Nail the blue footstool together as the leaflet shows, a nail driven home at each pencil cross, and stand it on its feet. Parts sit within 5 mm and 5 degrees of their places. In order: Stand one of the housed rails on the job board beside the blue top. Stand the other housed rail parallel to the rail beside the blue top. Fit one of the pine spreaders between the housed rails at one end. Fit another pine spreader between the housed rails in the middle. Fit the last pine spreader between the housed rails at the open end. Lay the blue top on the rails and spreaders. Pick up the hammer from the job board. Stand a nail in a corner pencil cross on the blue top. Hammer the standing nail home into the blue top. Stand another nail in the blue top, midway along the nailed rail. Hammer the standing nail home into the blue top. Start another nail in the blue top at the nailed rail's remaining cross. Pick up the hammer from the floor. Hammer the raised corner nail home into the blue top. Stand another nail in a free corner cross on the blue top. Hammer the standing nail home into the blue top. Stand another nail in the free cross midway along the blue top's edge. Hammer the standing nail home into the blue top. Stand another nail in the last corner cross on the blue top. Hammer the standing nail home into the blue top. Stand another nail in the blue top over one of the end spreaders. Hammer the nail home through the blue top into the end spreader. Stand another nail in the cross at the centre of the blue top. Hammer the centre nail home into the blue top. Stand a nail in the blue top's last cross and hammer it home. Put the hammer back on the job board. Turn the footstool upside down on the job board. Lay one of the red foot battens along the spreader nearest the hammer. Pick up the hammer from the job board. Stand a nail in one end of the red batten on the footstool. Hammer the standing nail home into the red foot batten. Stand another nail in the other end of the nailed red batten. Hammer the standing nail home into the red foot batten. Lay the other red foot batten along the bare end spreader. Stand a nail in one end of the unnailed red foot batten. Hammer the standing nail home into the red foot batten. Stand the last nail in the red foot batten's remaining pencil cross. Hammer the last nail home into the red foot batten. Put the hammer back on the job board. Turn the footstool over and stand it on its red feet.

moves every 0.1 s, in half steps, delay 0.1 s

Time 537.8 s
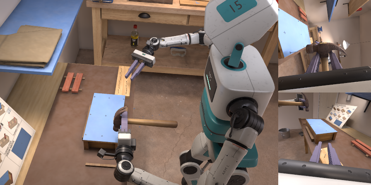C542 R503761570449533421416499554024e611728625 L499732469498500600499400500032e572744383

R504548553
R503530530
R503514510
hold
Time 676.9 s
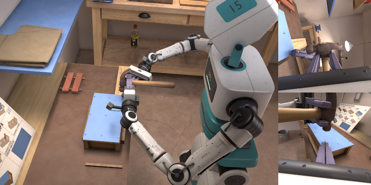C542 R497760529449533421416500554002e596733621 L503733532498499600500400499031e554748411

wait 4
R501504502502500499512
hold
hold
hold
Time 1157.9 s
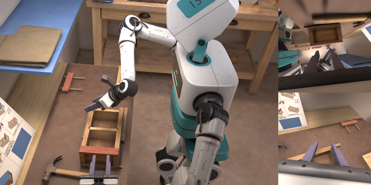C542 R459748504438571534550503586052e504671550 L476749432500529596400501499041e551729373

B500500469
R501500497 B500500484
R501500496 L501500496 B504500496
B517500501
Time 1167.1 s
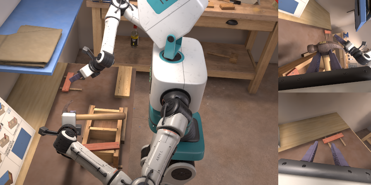C542 R435747547440571537555503584052e488666589 L447734471492541591501409541031e517719373

L518470543537496499500
L520470542537496499500
L520468542538496501500
L516472537534496500500
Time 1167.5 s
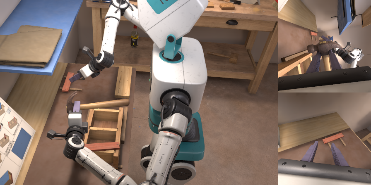C542 R435747547440571537555503584052e488666589 L450728480488514598500401514031e521726373

L513476527527498500500e512546517
L509484516519500500500e510540518
L504492507e505520509
hold
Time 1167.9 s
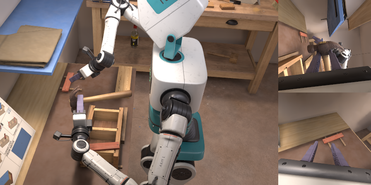C542 R435747547439571537555503584052e488666589 L452724484487500599500400500031e524733376

hold
hold
B495500500
B483500500
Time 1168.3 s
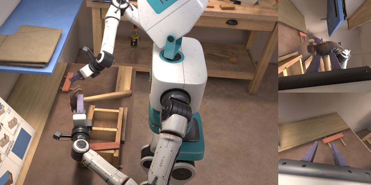C542 R435747547440571537555503584052e488666589 L452725484487500599500400500031e524733376

B470500500
B464500499
B469500499
B483500500
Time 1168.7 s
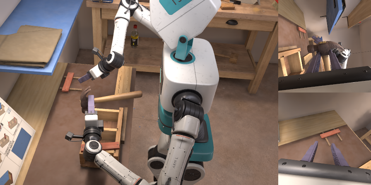C542 R450746546439570537555504584052e502666588 L467724483487500599500400500031e537733375

L494500500502500499500 B497500494
B502500481
R499502503 L499498503 B502500465
B501500451
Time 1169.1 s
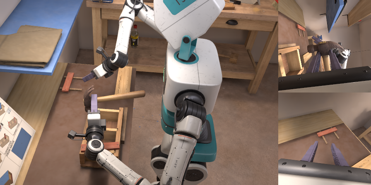C542 R453747553442571540559503580052e507666592 L466725489493499600500400499031e531734378

R503498503 L503496503 B500500440
L499498503 B499500433
B499500430
B500500431
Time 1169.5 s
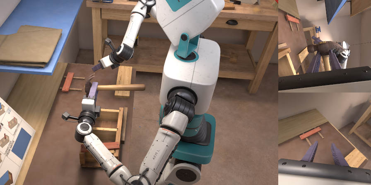C542 R466747577451571551574503567052e527666604 L467724512512499599500400500031e508734389

B500500436
B500500445
B500500457
B500500471
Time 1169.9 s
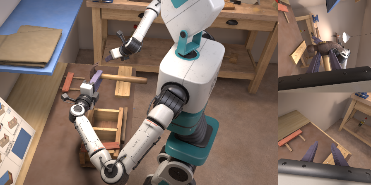C542 R481747595460571558584504554052e546666611 L470724530529500596500400500031e490734402

R499500498 L499498498 B500500486
R499500496 L499498496 B494500497
B483500501
B469500500
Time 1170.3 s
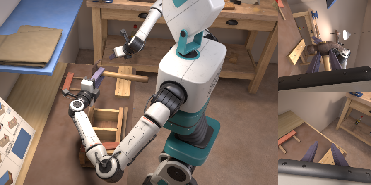C542 R485747595462571559586503552052e551666610 L473725531531500595499400500031e491734403

B456500499
B446500499
B441500500
B440500500
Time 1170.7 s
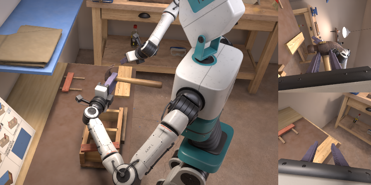C542 R505747585462571559586503552052e570666600 L493724520531500595499400500031e510734392

B442500499
B448500499
B457500500
B469500500
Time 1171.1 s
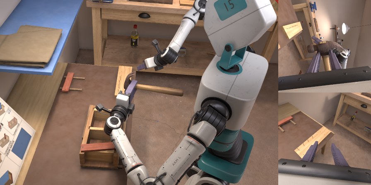C542 R526746573461570560586503552052e590666588 L513724509531499595500400500031e530734381

B483500500
B495500503
B501500513
B502500528
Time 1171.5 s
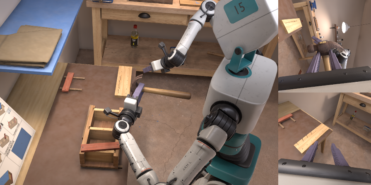C542 R527747570461571559585503553052e593666586 L516724506530500595500400500031e535734378

R499498498 L501498497 B500500544
R499498496 L501498496 B499500556
B499500565
B500500569
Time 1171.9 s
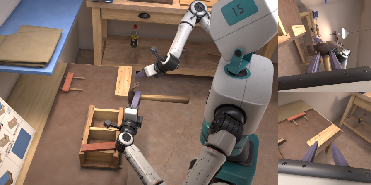C542 R513747553452571552575503566052e575666579 L512725488514500599500400500031e552733365

L500496500 B500500570
L502496499 B500500566
B499500559
B499500549
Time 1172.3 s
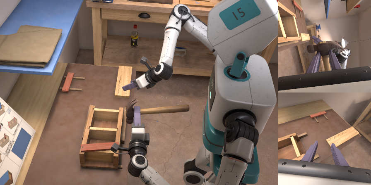C542 R499747530443571541561503579052e555666568 L512724465494500600500400500031e575733353

B500500536
B501500520
R501500502 L499498504
R501500504
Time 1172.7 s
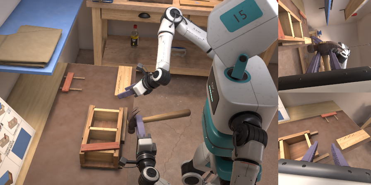C542 R496747521440571537555503584052e548666562 L513725458487500599500400499031e584733350

hold
hold
hold
L537492499503496529500
